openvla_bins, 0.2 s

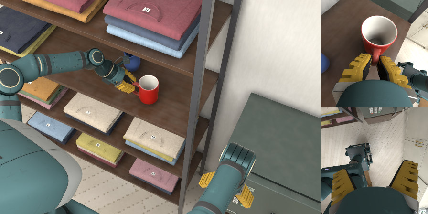R 179 238 1003, 0 58 82, 89 37 -26, 87. L -116 -87 1443, 69 46 56, -6 81 -58, 11. Camera 1208, 0 -58 -82

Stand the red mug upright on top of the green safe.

128 128 128 128 128 128 254 128 124 122 128 129 127 15
